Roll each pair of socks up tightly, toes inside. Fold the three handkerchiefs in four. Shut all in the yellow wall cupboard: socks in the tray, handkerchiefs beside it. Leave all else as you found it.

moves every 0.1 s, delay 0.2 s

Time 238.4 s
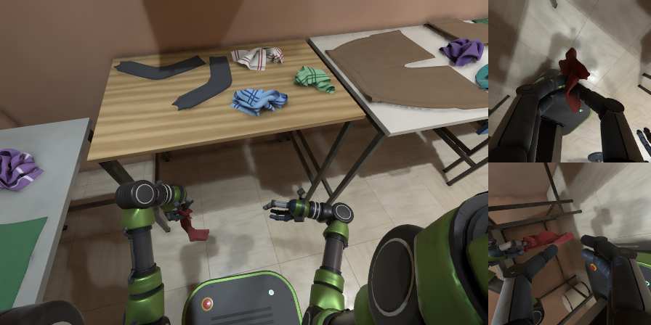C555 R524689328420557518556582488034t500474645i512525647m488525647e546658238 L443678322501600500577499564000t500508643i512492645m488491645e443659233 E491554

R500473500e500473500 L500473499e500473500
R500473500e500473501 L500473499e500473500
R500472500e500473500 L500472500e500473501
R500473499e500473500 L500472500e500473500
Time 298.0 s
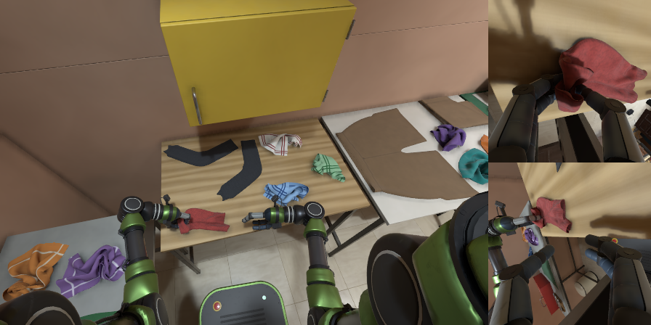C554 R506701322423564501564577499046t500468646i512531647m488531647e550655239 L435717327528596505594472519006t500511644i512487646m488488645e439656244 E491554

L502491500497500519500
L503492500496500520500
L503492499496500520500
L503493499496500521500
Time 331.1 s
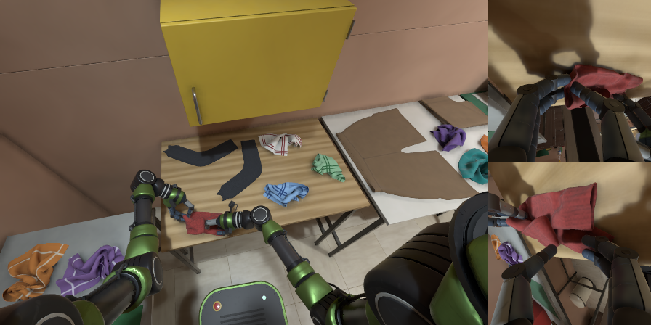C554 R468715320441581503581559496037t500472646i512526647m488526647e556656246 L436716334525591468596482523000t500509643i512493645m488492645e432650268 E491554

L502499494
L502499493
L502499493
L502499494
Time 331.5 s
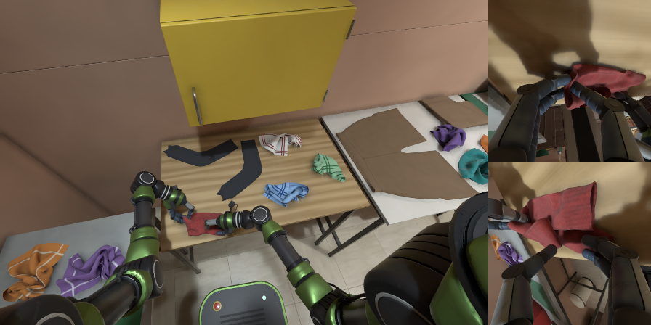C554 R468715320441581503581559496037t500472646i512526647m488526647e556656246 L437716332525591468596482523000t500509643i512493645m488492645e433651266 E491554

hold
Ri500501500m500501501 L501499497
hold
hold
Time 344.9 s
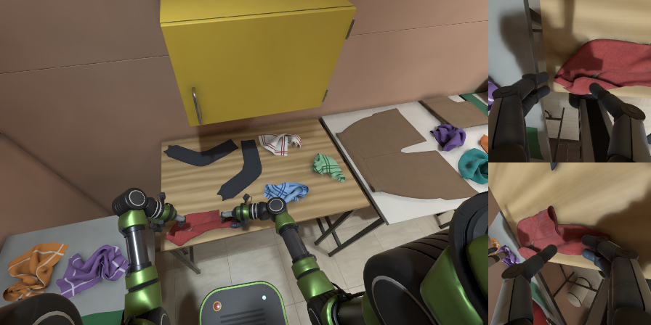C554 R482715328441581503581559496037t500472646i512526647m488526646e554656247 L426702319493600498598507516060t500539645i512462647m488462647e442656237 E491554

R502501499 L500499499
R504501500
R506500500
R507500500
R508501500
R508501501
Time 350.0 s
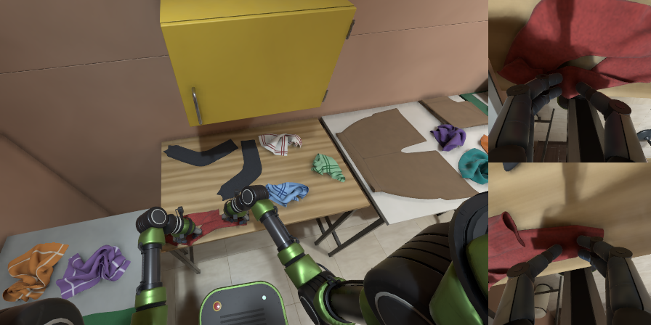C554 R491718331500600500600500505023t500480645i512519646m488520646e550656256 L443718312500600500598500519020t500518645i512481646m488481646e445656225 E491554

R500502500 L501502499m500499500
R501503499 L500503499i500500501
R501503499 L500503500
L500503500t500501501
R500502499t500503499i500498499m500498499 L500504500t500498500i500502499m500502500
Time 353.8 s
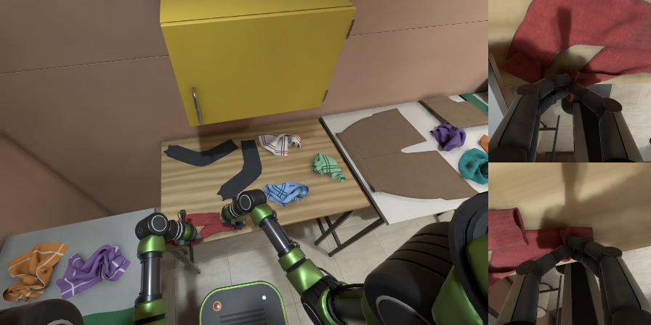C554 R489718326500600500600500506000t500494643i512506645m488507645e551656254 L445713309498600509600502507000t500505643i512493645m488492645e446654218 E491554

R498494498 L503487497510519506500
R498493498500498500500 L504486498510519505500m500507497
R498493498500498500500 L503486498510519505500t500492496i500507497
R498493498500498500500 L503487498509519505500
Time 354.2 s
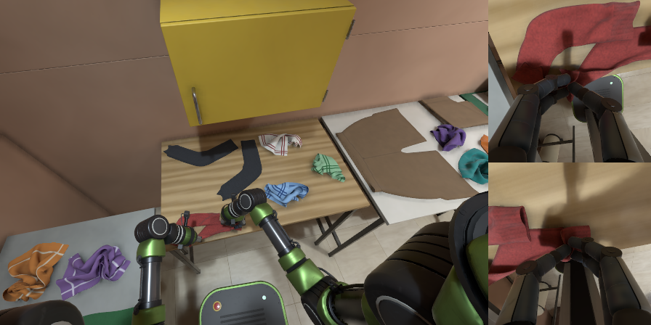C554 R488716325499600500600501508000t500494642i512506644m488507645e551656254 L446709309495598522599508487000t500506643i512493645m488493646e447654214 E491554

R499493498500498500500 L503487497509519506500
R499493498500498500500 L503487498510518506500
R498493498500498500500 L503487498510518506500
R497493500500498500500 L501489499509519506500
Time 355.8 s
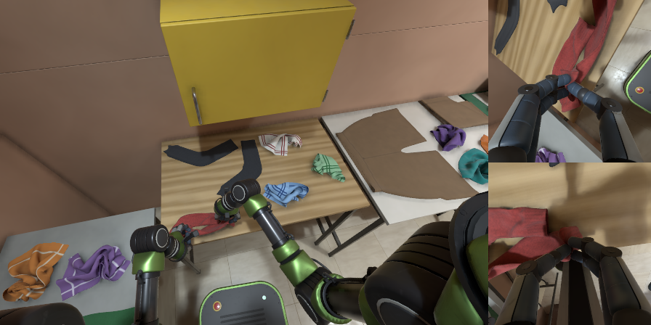C554 R483706328500600500599500515000t500494642i512506644m488507645e548656259 L445698310502580560545553428000t500506643i512493645m488493645e447651204 E491554

R489497504 L490501500505517508500t500492497
R487500504500500500500 L488503500504515507500
R485500504 L487504500503515507500
R485500505 L487504500503515507500
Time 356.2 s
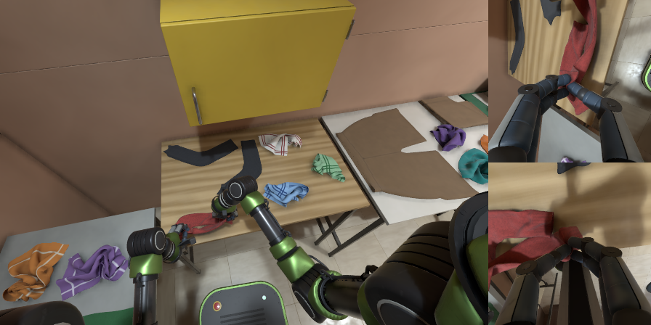C554 R480704329500600500599500516000t500494642i512506644m488507645e546656261 L443697311508575565523562425000t500506643i512493645m488493645e448650203 E491554

R485500504 L487504499503515507500m500507497
R486501504 L487504499503515507500
R486501504 L487504499503515507500
R486501504 L487504500503515506500
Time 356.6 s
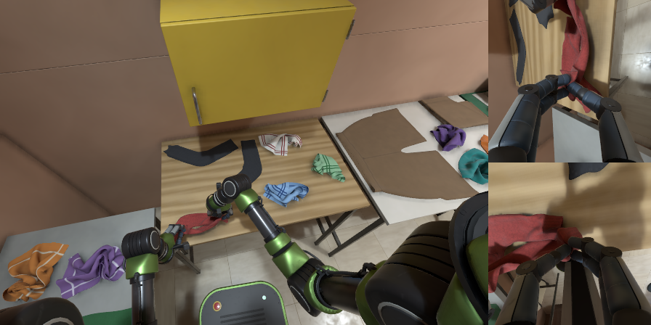C554 R475705331500600500599500516000t500494642i512506644m488507645e543655264 L438699311514574566505566425000t500505643i512493645m488493645e451650204 E491554

R486500505 L487504500503515506500
R485500505 L487504499503515506500
R486500504 L488504499503515507500
R490500503 L491503499502511505500
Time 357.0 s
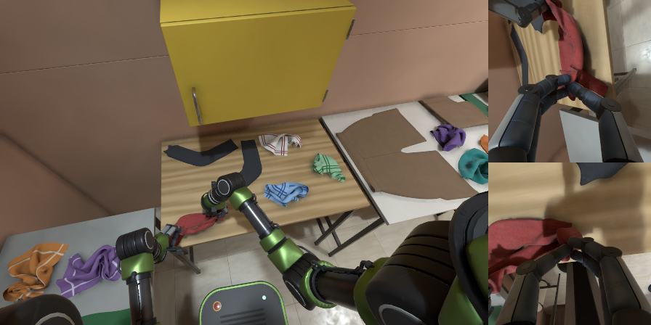C554 R470705333500600500599500516000t500494642i512506644m488507645e540654267 L434700312521573566487569428000t500505643i512493645m488493645e453651206 E491554

hold
R499500500500500501500
hold
R501499499
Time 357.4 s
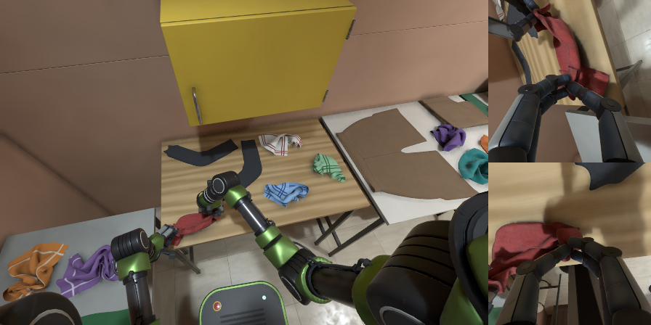C554 R467705334500600500599500516000t500494642i512506644m488507645e538654270 L431702311526572564474569433000t500505643i512493645m488493645e455651208 E491554

hold
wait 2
R501499499 L501499499501500500500
hold
hold
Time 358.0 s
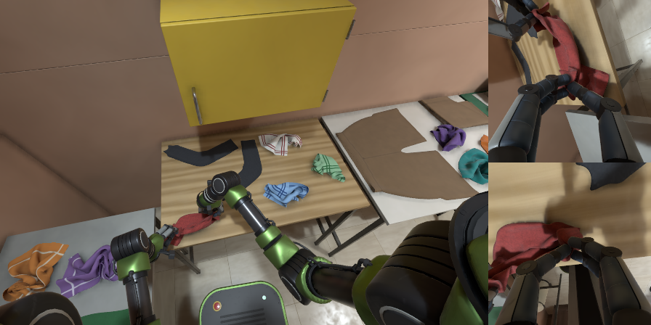C554 R466705334499600500599501516000t500494642i512506644m488507645e538654270 L431702311526572564473569433000t500505643i512493645m488493645e455651208 E491554

hold
R497495504 L495497503501500499500
R492491509 L490495506502500499500
R488487513 L486493510503500499500
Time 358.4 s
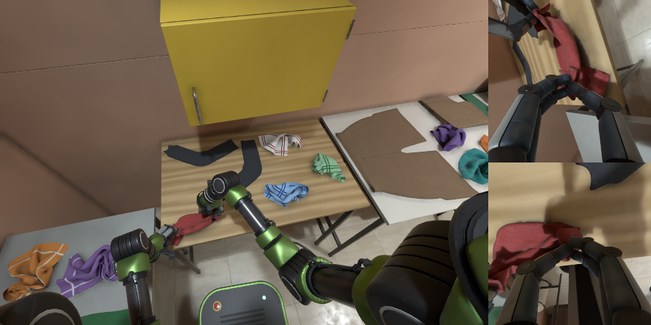C554 R467705334499600500599501516000t500494642i512506644m488507645e538654270 L431702311526572565473570433000t500505643i512493645m488493645e455651207 E491554

R486487514 L485493511504500499500
R486486514 L484493510504500499500
R486487513 L484493509504500499500
R488490512 L486496508
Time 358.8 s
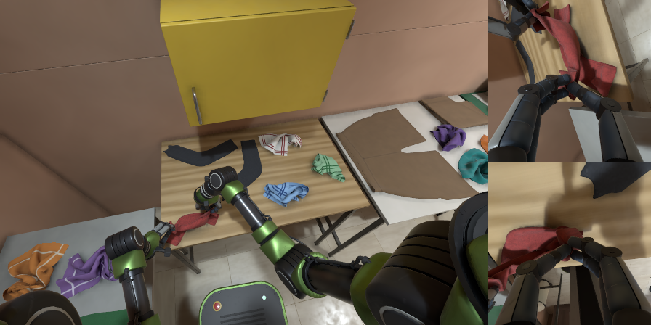C554 R463702337499600500599501516000t500494642i512506644m488507645e535652273 L427700314527570567474572435000t500505643i512493645m488493645e455652211 E491554

R489496510 L488499507
R489499509 L489502507
R489501509 L489503507
R489501509 L490503506
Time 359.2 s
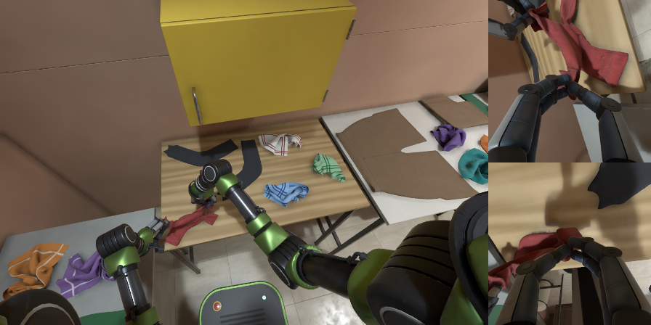C554 R459699342499600500599501516000t500494642i512506644m488507645e531650278 L422698317527567569475574438000t500505643i512493645m488493645e455653215 E491554

R490502509 L490503506
R490501508 L490503506
R491502507 L491503505
R495502503 L495503501
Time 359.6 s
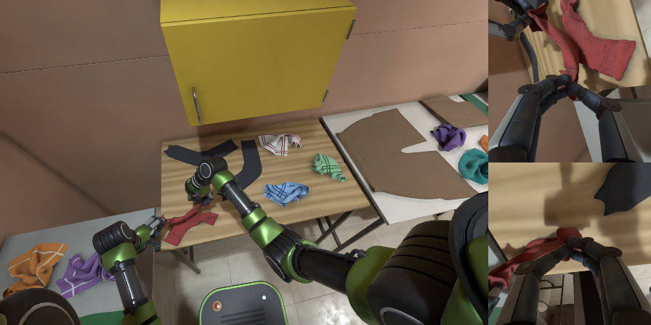C554 R455700345499600500599501516000t500494642i512506644m488507645e528648281 L418700320527567569475574438000t500505643i512493645m488493645e453654219 E491554

R500503498 L501504496
R505505493 L505504492
R507505490 L507505491
R508505490 L507504491
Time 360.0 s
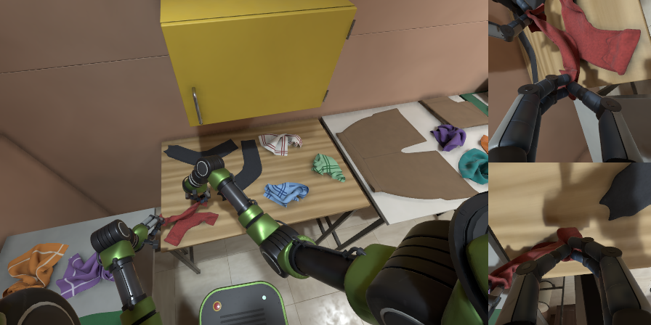C555 R453702346499600500599501515000t500494642i512506644m488507645e526648282 L416702320528567569475574438000t500505643i512493645m488493645e452656220 E491554

R507505490 L507505491
R507506490 L507506490
R507506490 L507506490
R507506490 L507506490
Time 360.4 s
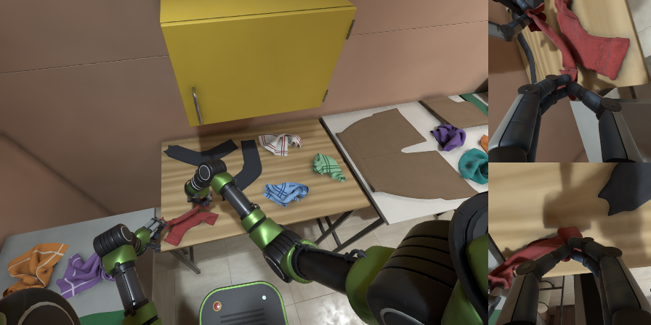C554 R455703344499600500599501516000t500494642i512506644m488507645e528649281 L418703318527567569475574438000t500505643i512493645m488493645e454654218 E491554

R508506490 L507506490
R507506490 L507506490
R507506490 L507506490
R506508491 L507507491
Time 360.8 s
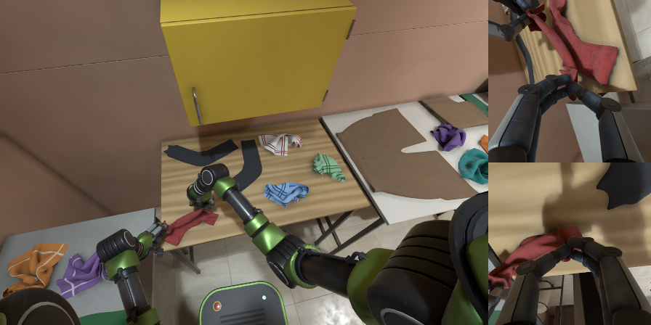C554 R457705340499600500599501516000t500494642i512506644m488507645e531650278 L420705315527567569475574438000t500505643i512493645m488493645e456653215 E491554

R506509492 L506508492
R505510493 L504508494
R505510493 L503506496
L502503497
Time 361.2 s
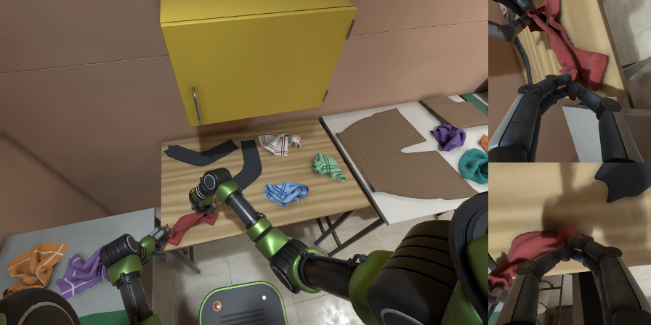C554 R459707338499600500599501516000t500494642i512506644m488507645e533651275 L422707312527567569475574438000t500505643i512493645m488493645e458652212 E491554

hold
hold
hold
R501502499 L501502499498500500500
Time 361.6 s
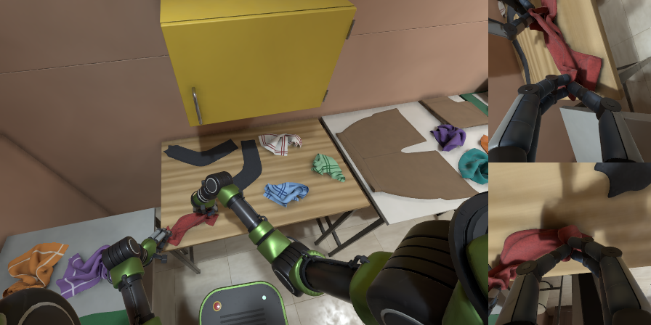C554 R460710336499600500599501516000t500494642i512506644m488507645e534652274 L423709311527567569475574438000t500505643i512493645m488493645e459652211 E491554

R501505498 L501504498497500501500
R502507497 L502506497495500502500
R502507496500500499500 L502506496495500502500
R502507496 L502507496495500502500
R502507496 L502507497495500502500
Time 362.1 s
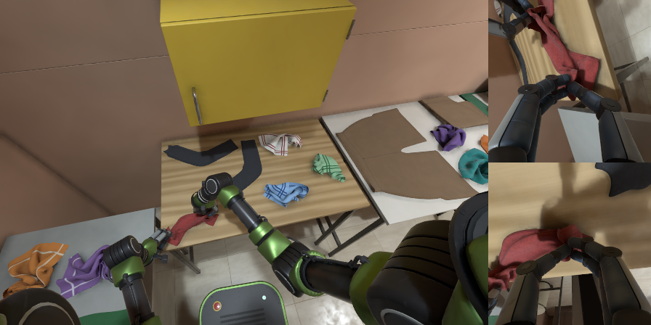C554 R460711336499600500599501516000t500494642i512506644m488507645e534652273 L423710311527569567474572436000t500505643i512493645m488493645e458652211 E491554

R502508497 L503507497494500502500
R502508497 L503506497494500502500
R502508497 L503506497494500502500
R501507497 L502506497495500502500
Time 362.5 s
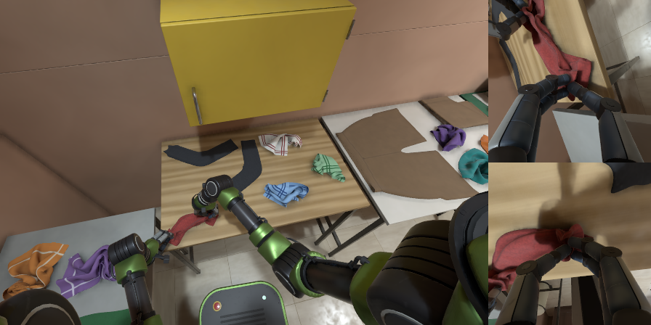C554 R461714335500600500599500516000t500494642i512506644m488507645e534652273 L423713310525574563473567431000t500505643i512493645m488493645e456652212 E491554

R501505497 L501505497496500502500
hold
hold
hold
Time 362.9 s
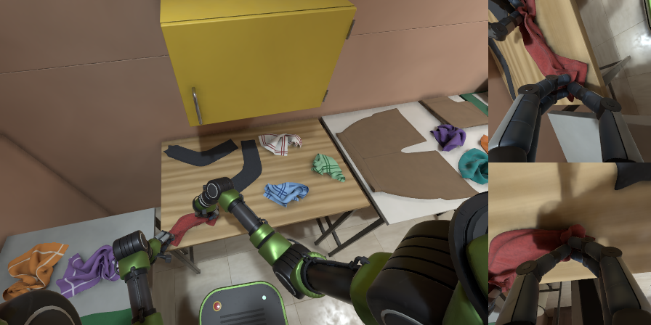C554 R461716334500600500599500516000t500494642i512506644m488507645e535652273 L424715309523578558472562427000t500505643i512493645m488493645e455653212 E491554

hold
hold
hold
L502500500
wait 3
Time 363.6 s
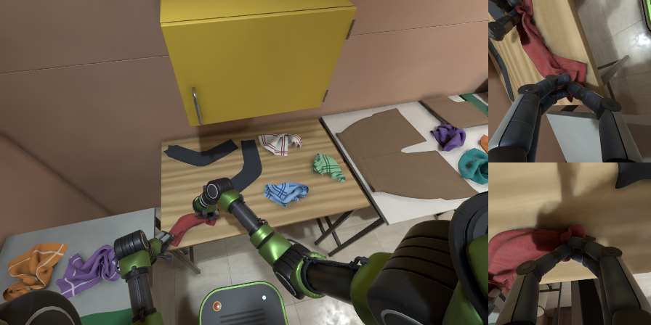C554 R461717334500600500599500516000t500494642i512506644m488507645e535652272 L424716309523579557471562427000t500505643i512493645m488493645e454653212 E491554

R501500499 L502499498
R501501499 L503500498
R502501499t500503499i500498499m500497499 L505501497
R503501500t500495502i500505501m500504501 L505501497
R504500500t500489503i500510502m500509502 L504500498t500496498i500504498m500505498
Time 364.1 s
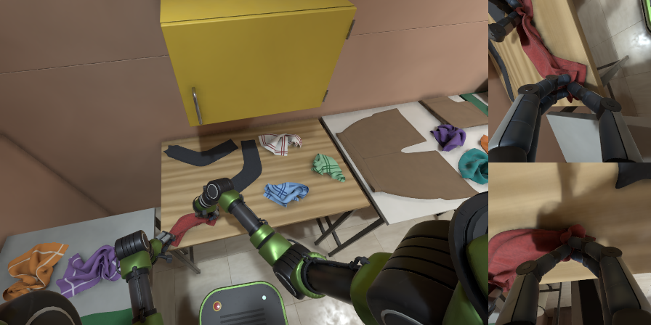C554 R461717334500600500599500516000t500494642i512506644m488507645e535652272 L425716308523579557471562427000t500505643i512493645m488493645e454653212 E491554

R504499500 L503498500t500503501i500498500m500498500
R504499500t500489502i500509502m500509501 L502497502t500509502i500493501m500494501
R504499500t500495501i500505501m500505501 L502497502t500509502m500493501
R504500500t500494500i500507500m500506500 L501497502t500511501i500491501m500492501
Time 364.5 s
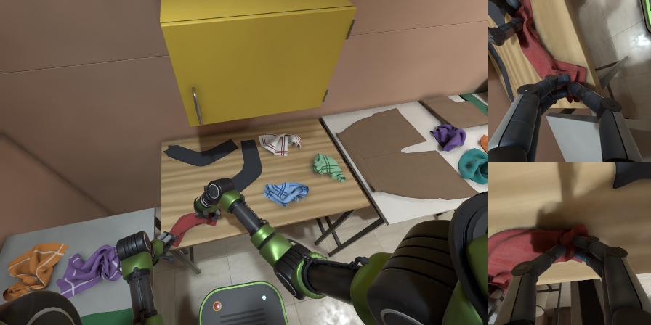C554 R462717334500600500599500516013t500484645i512514646m488515647e535653272 L426716308523579557471562427000t500507644i512492645m488492646e454652211 E491554

R504498500t500497500i500504500 L501495501t500506501i500495501
R504493500t500496500i500504500m500504500 L499486498t500504500i500496500
R503486499i500503500m500503500 L498477494499501501500t500502500i500498500m500497500
R503481498 L497472492498501501500m500498500
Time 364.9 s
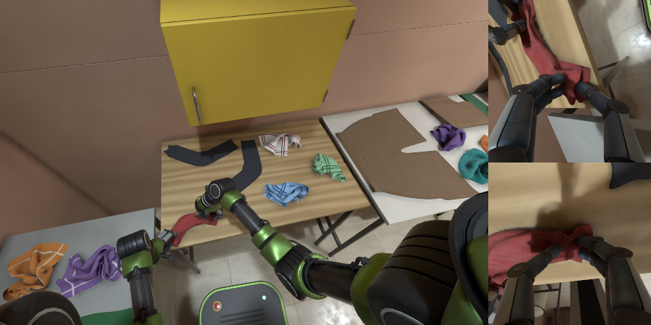C554 R463717334500600500599500516025t500478646i512520646m488521647e536653272 L426715309523579557471562427016t500517645i512484647m488484647e454652211 E491554

R503478498t500499500i500502500 L497473492497500501500t500501500i500498500
R503478497t500499500 L498479494497495499500t500501500m500499500
R502479498t500499500i500501500m500501500 L499486497497490496500t500501500m500499500
R502483497 L500491499497486494500t500501500i500499500
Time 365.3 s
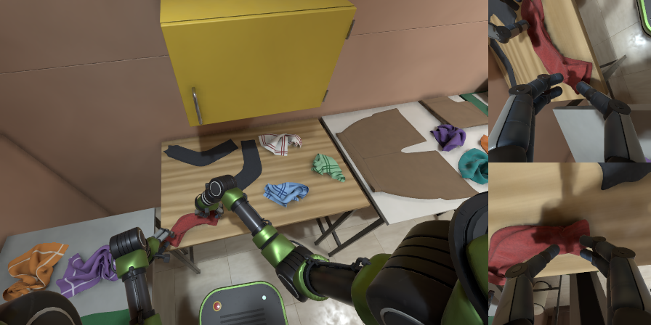C554 R464711334500600500599500516030t500476646i512523647m488523647e536653271 L425707307522580555470560425020t500519645i512482647m488482647e455652211 E491554

R501486497501500500500t500499500i500501500m500501500 L501493500498484493500t500502500i500499500m500498500
R501490496503499501500 L501494500498482492500i500499500
R501493495505497502500i500501500m500501500 L502495499497482492500i500498500
R502495494507496503500 L501495499497481492500t500501500m500499500
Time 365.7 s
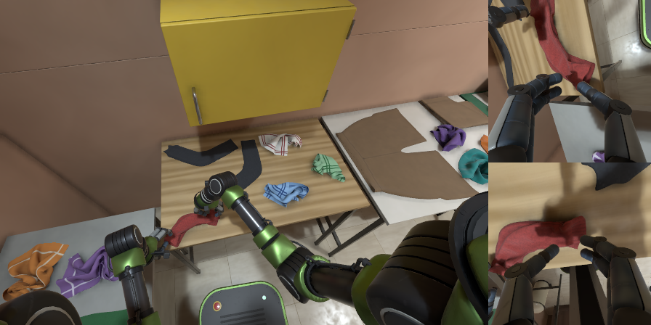C554 R464706334500600500599500516032t500475646i512524647m488524647e537653270 L425703307519581556486559420023t500521645i512481647m488481647e455652212 E491554

R502495493508495504500 L501496500497481492500t500501500m500499500
R502496492508495504500 L501496500497481491500i500499500m500499500
R501496492508495505500t500499500i500501500m500501500 L502497500497481491500t500502500i500499500m500498500
R502498491508495505500 L502497500497480491500t500501500i500499500
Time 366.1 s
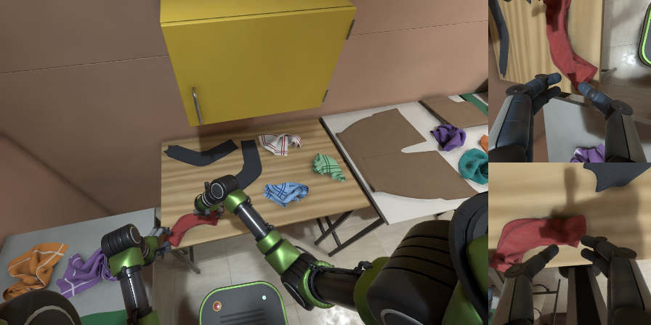C554 R465704332496600508598502520033t500475646i512525647m488524647e540654267 L425702307514581557509556418026t500522645i512479647m488479647e455653212 E491554

R502498491509495505500 L502498500497479491500t500502500i500498500m500498500
R502497490509494504500 L501498500497479491500t500501500
R502497490509494504500t500499500m500501500 L501498500497479491500t500502500i500498500
R502497490509494504500 L501499500496479491500t500501500m500499500
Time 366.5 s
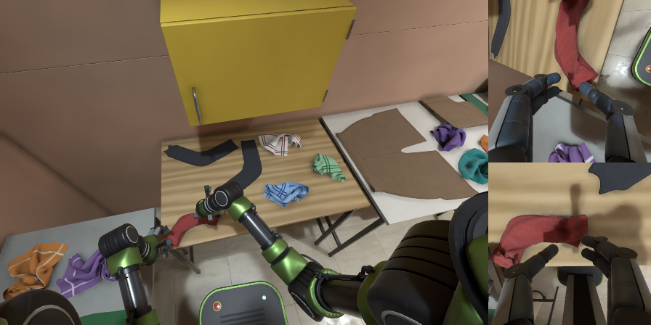C554 R465703330490598517596505526034t500474646i512525647m488525647e544655261 L425701307509582557534551421029t500524645i512478647m488477647e455653213 E491554

R502498489509495505500i500501500 L502499500495479491500t500501500m500499500
R502498488509495505500 L502499500495479491500i500499500m500499500
R502498488509495505500 L502499500495480491500
R502499491 L501499500497485493500
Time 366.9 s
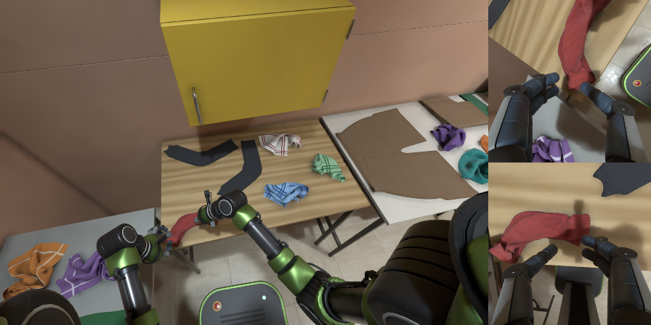C554 R465702327484595526594506533036t500473646i512526647m488526647e549656256 L425701307504584554557543430032t500525646i512476647m488476647e455653214 E491554

R501499495504498502500 L500499500498492496500
L500499500
hold
hold
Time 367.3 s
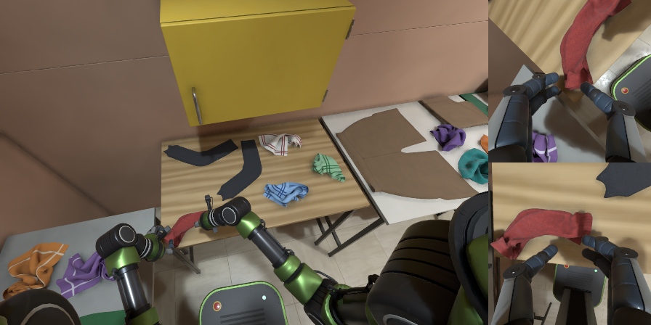C554 R465702325480593532593507537036t500473646i512526647m488526647e553656252 L425701308502586552570536438032t500525646i512476647m488476647e455653215 E491554

hold
R501499495503498501500 L501499500499493498500t500501500i500499500m500499500
R502499491506496503500t500499500i500501500m500501500 L501499500497486495500t500502500i500498500m500498500
R502499488508494504500 L501499500495480492500
R503499487509494505500 L501499500494478491500t500502500m500498500
